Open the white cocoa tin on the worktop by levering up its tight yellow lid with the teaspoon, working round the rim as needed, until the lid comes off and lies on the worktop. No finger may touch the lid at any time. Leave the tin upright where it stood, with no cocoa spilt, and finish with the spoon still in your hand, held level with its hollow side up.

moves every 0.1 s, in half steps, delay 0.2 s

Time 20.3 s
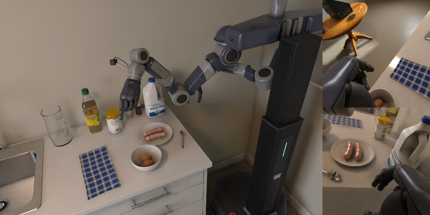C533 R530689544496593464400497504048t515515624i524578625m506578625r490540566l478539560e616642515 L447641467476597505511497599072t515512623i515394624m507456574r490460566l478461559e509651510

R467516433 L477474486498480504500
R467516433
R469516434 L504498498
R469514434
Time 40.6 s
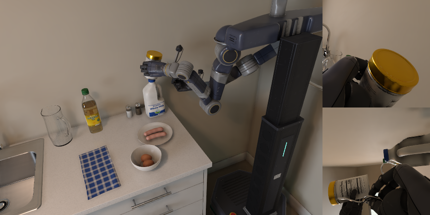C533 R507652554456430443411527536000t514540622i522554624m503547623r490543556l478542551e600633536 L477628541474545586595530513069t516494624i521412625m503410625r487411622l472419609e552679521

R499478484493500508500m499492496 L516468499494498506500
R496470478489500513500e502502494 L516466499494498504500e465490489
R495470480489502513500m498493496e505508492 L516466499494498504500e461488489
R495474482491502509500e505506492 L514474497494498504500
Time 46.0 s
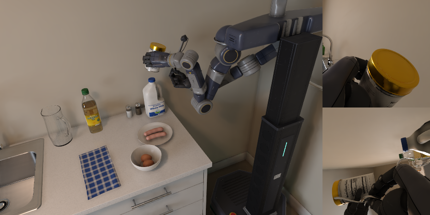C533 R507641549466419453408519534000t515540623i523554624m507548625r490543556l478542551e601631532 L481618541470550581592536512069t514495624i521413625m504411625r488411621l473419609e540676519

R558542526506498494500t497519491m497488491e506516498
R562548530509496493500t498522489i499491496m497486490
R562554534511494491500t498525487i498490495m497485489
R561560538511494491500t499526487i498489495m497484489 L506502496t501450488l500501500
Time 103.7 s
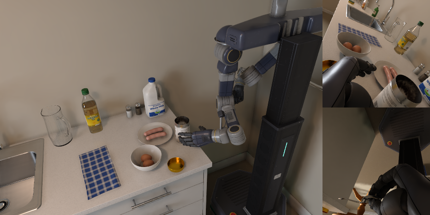C533 R592711571444499417509599493000t515540623i523554625m506547624r490543556l478542551e610654545 L520691482460540582590500543096t515512623i522396625m504394625r488393622l472397603e572681524

hold
hold
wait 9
R535500513496508498500e484486531
R568502525494516498500e471474564 L502502502
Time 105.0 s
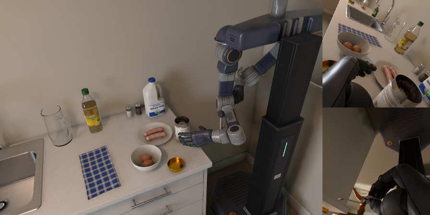C533 R592711571444499417509599493000t515540622i523553624m506547624r490543556l478542551e610654545 L520691482460540582590500543096t515512623i522396625m504394625r488393622l472397603e572681524

R578500528492518497500t497518492e478478579 L495516514
R573500523492516495500t497522490i498491496m499486490e491486578 L490530527
R547500513494510498500t498525488i498489495m498485489e497492548 L488528533
Rt498523489i498490496m499485490 L488520533500500502500
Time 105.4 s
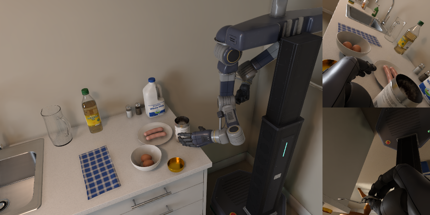C533 R603711575436497423509599488000t515540622i523553624m506547624r490543556l478542551e606650557 L519693483461540582590500543096t515512623i522396625m504394625r488393622l472397603e576681525

Rt497520491i499492497m499487492 L486516531
Rt496517493i499494498m499489493 L486516531
L486512531
Rm499488492 L486508533
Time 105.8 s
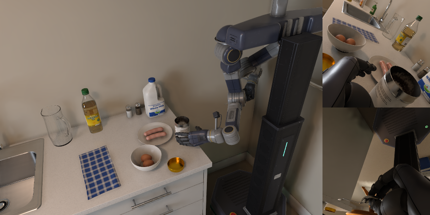C533 R609711577432495427510598485000t515540622i523553624m506547623r490543556l478542551e605649563 L517698490461540583590501543096t515512623i522396625m504394625r488393622l472397603e589678529

L486506533
L488506529
L493504518
hold
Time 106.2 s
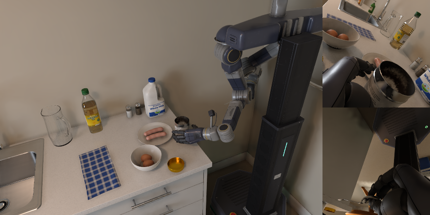C533 R609711577432495426510598485000t515540623i523553625m506547624r490543556l478542551e605649563 L512700498461540583590500543096t515512623i522396625m504394625r488393622l472397603e596675531

hold
Lt500489502i499504501m500504500r500504500l500504502
Lt500482502i499512501m500512500r500512500l500510505
Lt500483501i500511500l500510505
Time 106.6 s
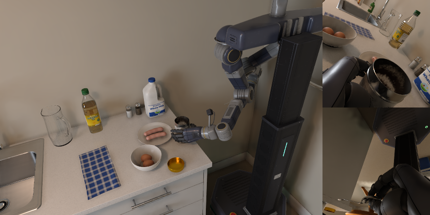C533 R609711577432495426510598485000t515540623i523553625m506547624r490543556l478542551e605649563 L511701501460540582590500543096t515512623i522396625m504394625r488393622l472397603e598674532

Lt500488500i500507499m500512500r500511500l500511503
Lt499501500i500507499m500512500r500511500l500511502
Li500497500m500507500r500511500l500507501
Lt500482500i500505501m500501500r500503500l500497500
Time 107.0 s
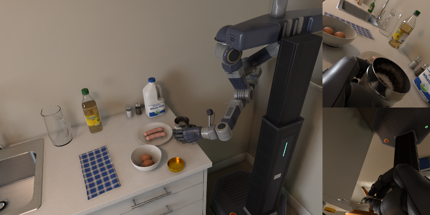C533 R609711577432495426510598485000t515540623i523553625m506547624r490543556l478542551e605649563 L511701501460540583590500543073t515495624i521407625m504407625r488407622l473411609e598674532

Lt502463496i500511501m500500499
Rt497517492i498493497m499489493 Lt503453491i500520500m500504500r500502500
Lt502460491m500510499r500505500
Lt502462492i499521499m500512499
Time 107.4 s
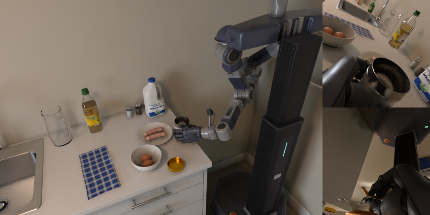C533 R609711577432495426510598485000t515540623i523553625m506547624r490543556l478542551e605649563 L511701501460540582590501543070t516493625i521409626m504407625r487408622l472410609e598674532

Lt501463492
Rt497517493m500488492
Li500520500r501506500
hold
hold
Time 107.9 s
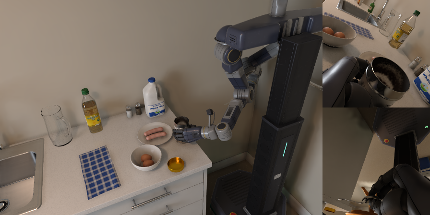C533 R609711577432495426510598485000t515540623i522553624m505547624r490543556l478542551e605649563 L511701501460540582590501543069t516492625i521409625m504407625r487408621l473410609e598674532

L502482498
L502466498
L498456500
L492452499
L484452501
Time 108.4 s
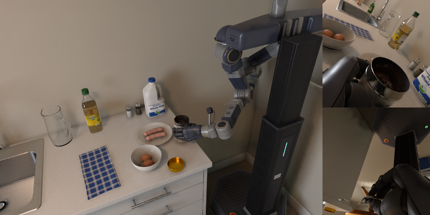C533 R609711577432495426510598485000t515540623i522553624m505547624r490543556l478542551e605649563 L511699501460540582590500543069t516492625i521409626m504407625r488408621l473410609e599674532

L478452504
L469456508
L461460509
L451468513500498500500
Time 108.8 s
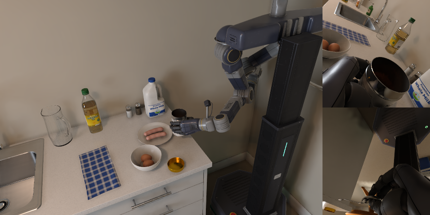C533 R609711577432495426510598485000t515540623i522553624m505547624r490543556l478542551e605649563 L507687501460540582590500543069t516492625i521409626m504407625r488408621l473410609e598675531

L443474514
L437480518500496500500
L432488519
L428494521500496502500
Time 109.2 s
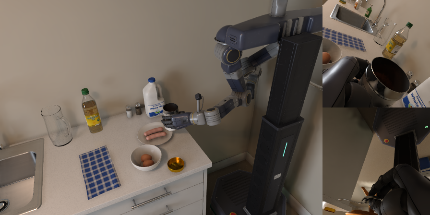C533 R609711577432495426510598485000t515540623i522553624m505547624r490543556l478542551e605649563 L496680504460541582590500544069t515492625i521409626m504407625r488408621l473410609e593677528

L426498521500496502500
L426500521500496500500
L426500523500496500500
L426500523500494500500
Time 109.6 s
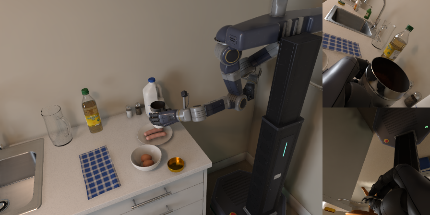C533 R609711577432495426510598485000t515540623i522553624m505547624r490543556l478542551e605649563 L480679509458540581589500546069t515492625i521409626m504407625r488408621l473410609e585680524

L424500521
L426500521500496500500
Rm500489493 L426500523500496500500
L426500523500494502500
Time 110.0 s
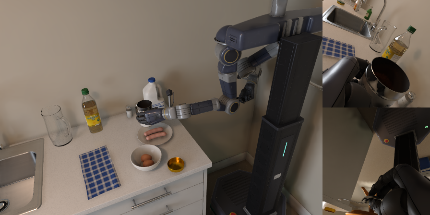C533 R608711577432495426510598485000t515540623i522553624m505547624r490543556l478542551e605649563 L462680515456540580587500548069t515492625i521409626m504407625r488408621l473410609e574681521

L426498523
L426500521498496500500
L428502521500494500500
L434506519
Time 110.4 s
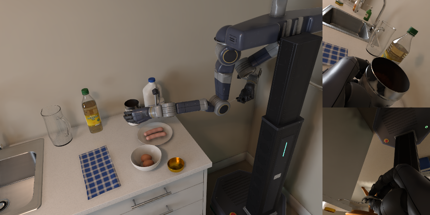C533 R609711577432495426510598485000t515540623i522553624m505547624r490543556l478542551e605649563 L444680520453540579586500551069t515492625i521409626m504407625r488408621l473410609e561681521

L441508516500496500500
L449514512
L455520511
L463526509500498500500
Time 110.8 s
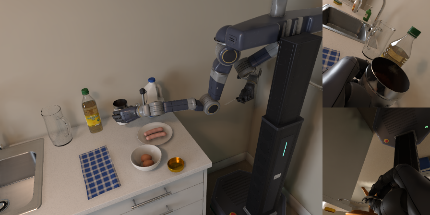C533 R608711577432495426510598485000t515540623i522553624m505547624r490543556l478542551e605649563 L430682524451540578585500553069t515492625i521409626m504407625r488408621l473410609e549679522

L471530508
L480534505
L484534503
L486532501
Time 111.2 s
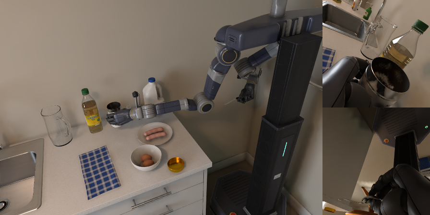C533 R608711577432495426510598485000t515540623i522553624m505547624r490543556l478542551e605649563 L419688527451540577584500554069t515492625i521409626m504407625r488408621l473410609e542676522

L488528499
L492524499
L496522500
L500516500
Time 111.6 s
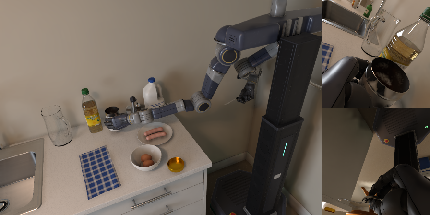C533 R609711577432495426510598485000t515540623i522553624m505547624r490543556l478542551e605649563 L415696528451540577584500554069t515492625i521409626m504407625r488408621l473410609e538675522

L502512498
L502506498
hold
hold
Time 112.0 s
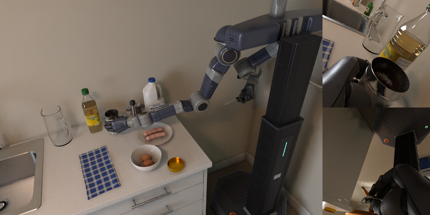C533 R609711577432495426510598485000t515540623i522553624m505547624r490543556l478542551e605649563 L414701528450540577584500554069t515492625i521409626m504407625r488408621l473410609e537674522

Rt496517492i499492496m500489493 Lt500471496i499515500m501508500r500505500
Lt500490499i500505500m500503500r500502500
Lt500501500i500499500m500499500r500499500l500499500
Lt500502500i500498500m500498500r500498500l500498499
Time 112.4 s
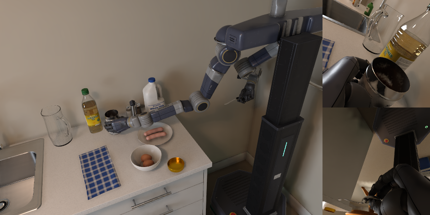C533 R609711577432495426510598485000t515540623i523553624m505547624r490543556l478542551e605649563 L414701528450540577584500554070t515493625i521409626m504407625r487408621l473410609e537674522

Rm499490494 Lt500502500i500496500m500496500r500496500l500496499
Lt500503500i500496500m500495500r500495500l500495498
Lt500515499i500492500m500489500r500491500l500492497
Rm498491495 Lt500518498i500492500r500489500l499488494
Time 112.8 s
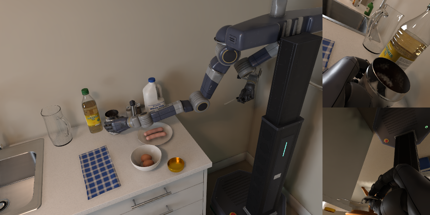C533 R609711577432495426510598485000t515540623i523553624m507547624r490543556l478542551e605649563 L414701528450540577584500554076t515496624i521406625m504404625r487405621l473409608e537674522

Lt500513498i500492499
hold
hold
hold
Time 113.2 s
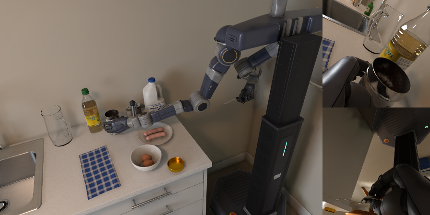C533 R609711577432495426510598485000t515540622i523553624m507548624r490543556l478542551e605649563 L414701528450540577584500554096t515513623i521396625m504394625r487394621l472399604e537674522

Rm498490494 Lt500499500
hold
hold
Rt496518493i498493498m497491495
hold
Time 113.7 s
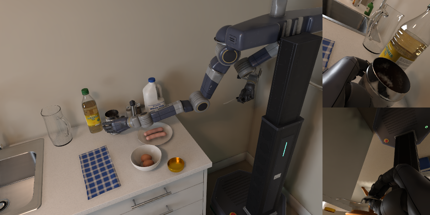C533 R609711577432495426510598485000t515540623i523553624m507548624r490543556l478542551e605649563 L414701528450540577584500554096t515512623i521394624m504394625r487393621l472398604e537674522

hold
Rm498489493
hold
hold
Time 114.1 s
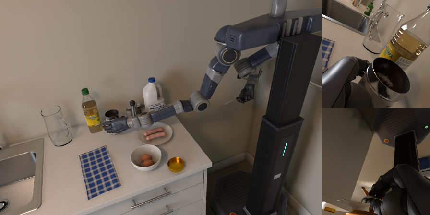C533 R609711577432495426510598485000t515540623i522553625m506548624r490543556l478542551e605649563 L414701528450540577584500554096t515512623i521394624m504394625r487393621l472398603e537674522

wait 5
L506498496
L518492477e513506489
L529486458
L534482450
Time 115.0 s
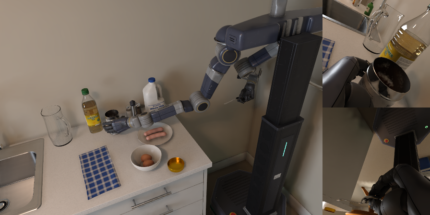C533 R609711577432495426510598485000t515540623i522553625m507548624r490543556l478542551e605649563 L415701528451540577584500554096t515512623i521394624m504394625r487393621l472397603e537674522

L534480450
L534474450
L533468452
L531456454
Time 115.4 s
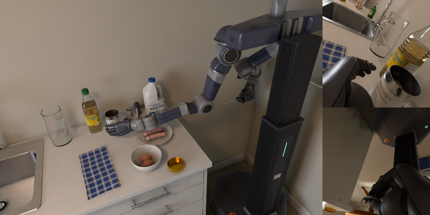C533 R609711577432495426510598485000t515540623i522553625m507548624r490543556l478542551e605649563 L422697517450540577584500554096t515512623i521394624m504394625r487393621l472397603e542676519

L529448456
L529438458
L529430460
L527422462
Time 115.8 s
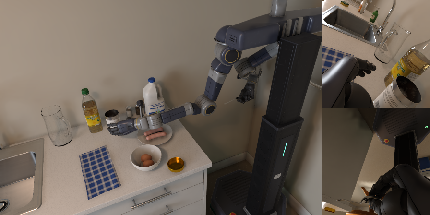C533 R609711577432495426510598485000t515540623i522553625m507548624r490543556l478542551e605649563 L428687507450540577584500554096t515512623i521394624m504394625r487393621l472397603e544677517

L524420466
L516448477
hold
hold
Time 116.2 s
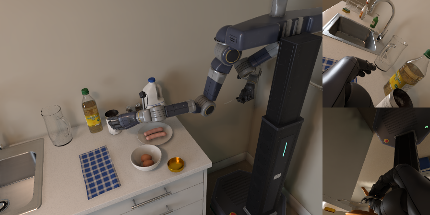C533 R609711577432495426510598485000t515540623i522553625m507548624r490543556l478542551e605649563 L433671499450540577584500555096t515512623i521394624m504394625r487393621l472397603e543677515

hold
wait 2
L504496498
Rt497517492i500494497m498488492
hold
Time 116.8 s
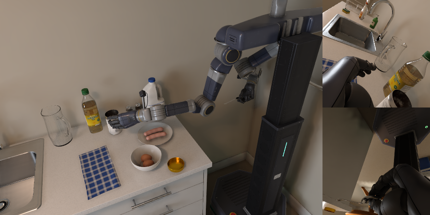C533 R609711577432495426510598485000t515540623i522553625m507548624r490543556l478542551e605649563 L433671499450540577584500554096t515512623i521394624m504394625r487393621l472397603e542676515

L502498500
hold
hold
hold
hold
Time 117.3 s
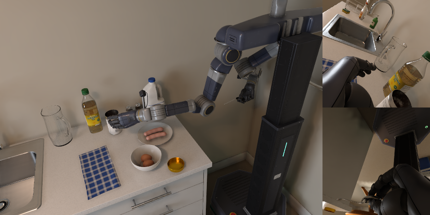C533 R609711577432495426510598485000t515540623i523553624m506548624r490543556l478542551e605649563 L433671499450540577584500554096t515512623i521394624m504394625r487393621l472397603e542676515

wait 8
Ri498493497
hold
hold
hold
hold
hold
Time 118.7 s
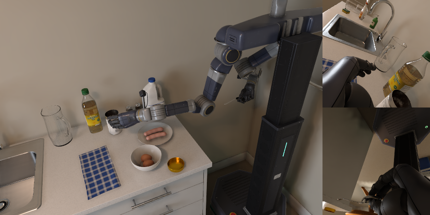C533 R609711577432495426510598485000t515540623i522553624m506548624r490543556l478542551e605649563 L433671499450540577584500554096t515512623i521394624m504394625r487393621l472397603e542676515

hold
hold
hold
hold
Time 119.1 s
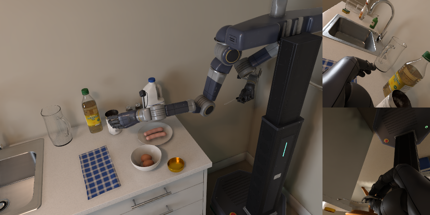C533 R609711577432495426510598485000t515540623i522553624m506548624r490543556l478542551e605649563 L433671499450540577584500554096t515512623i521394624m504394625r487393621l472397603e542676515

hold
hold
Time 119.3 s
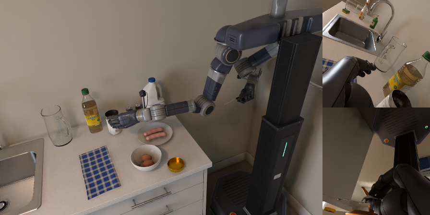C533 R609711577432495426510598485000t515540623i522553624m506548624r490543556l478542551e605649563 L433671499450540577584500554096t515512623i521394624m504394625r487393621l472397603e542676515

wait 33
Rt497516492
Rm499489493
Rt497516493m499488492
Rm499489492
Rt497516493
Rm499490492
Rm498489493
Rm498490493
Rm498490494
Rt497515492m496491494
Rt497516493i499494498m497491495
hold
Rt497516493
hold
hold
hold
Rt497515493
hold
Rm497491494
hold
hold
Rm497492495
Rm497493496
hold
Rt498514493m498491494
Rm500490493
Rt498513494
Rt497514494m498492495
Rm497493496
hold
Rm498492495
Rm501491494
Ri499494497
Rm497493496
hold
hold
Rm500490494
Rt497511495
Ri499493497
Rm497493495
Rt495513494
Rm498492495
Rt497511495m501491494
Rt497511496
Rt495512495m497493496
hold
Rm498493496
Rt496511496i499493497m501491494
hold
Ri499492497
Rt494512495m497494497
Rt494513494i499493497m497495497
hold
Rt496511495m501491494
Rt506511495i498492497m501496498
Rt505510495
Rm498497498
Rt504510494
Rt504509495
hold
hold
Ri499491495
Rm501498499
Rt503508496
hold
Rm501497499
Rt502507497i497490496
hold
Rm500497498
Rt502508497
hold
Rm501498499
hold
hold
hold
hold
hold
hold
hold
hold
Rt502507497
hold
hold
hold
hold
hold
hold
Rt501507497
hold
hold
Rt503509495
Rm500498498
hold
Rt503508496
hold
hold
hold
hold
hold
Rt502508497
Rm501498499
hold
hold
hold
hold
hold
hold
hold
hold
hold
hold
hold
hold
hold
hold
hold
hold
hold
hold
hold
hold
hold
hold
Rt502507496
Rm500498499
hold
Rt503509496
done
